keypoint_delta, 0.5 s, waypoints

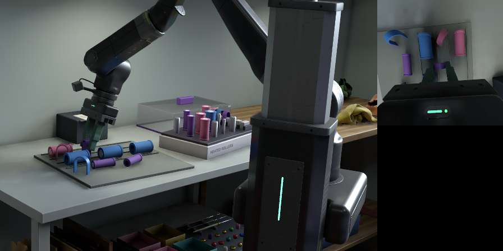R -250 468 1656, -26 94 -22, -64 0 77, 27. Base. Camera 514, 1 23 97, 100 -6 0

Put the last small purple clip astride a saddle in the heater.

R585442542467501537509500501 B500500500
